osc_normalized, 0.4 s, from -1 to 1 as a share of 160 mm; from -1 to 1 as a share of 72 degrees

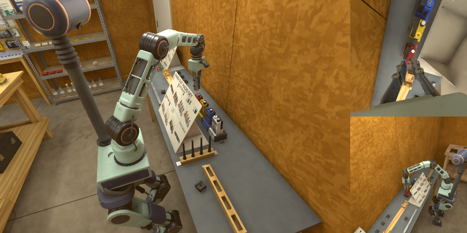R 506 333 1026, 0 0 -100, -84 -54 0, 18. Base. Camera 113 -617 1590, 19 77 -61, 95 -30 -9

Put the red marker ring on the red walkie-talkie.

[-0.019, -0.011, -0.075, -0.002, -0.006, 0.000, 1.00, 0.000, 0.000, 0.000]
